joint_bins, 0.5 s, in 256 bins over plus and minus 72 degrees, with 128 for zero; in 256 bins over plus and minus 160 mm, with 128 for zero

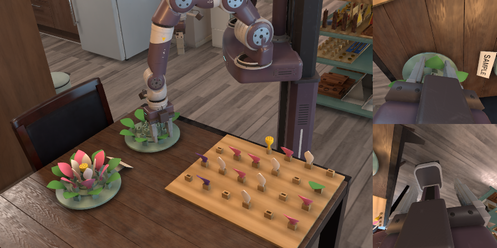R joints -11 7 19 129 0 25 11, 322 -137 212, 0 0 -100, 0 -100 0, 94. L joints 19 33 36 95 -3 16 103, 393 308 63, -1 1 -100, 87 48 0, 48. Torso joints 709. Base. Camera 239 1498 872, 5 -84 -54, -100 -1 -7

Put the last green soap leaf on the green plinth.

128 128 128 128 128 128 128 255 128 128 128 128 129 128 127 170 128 128 128 128
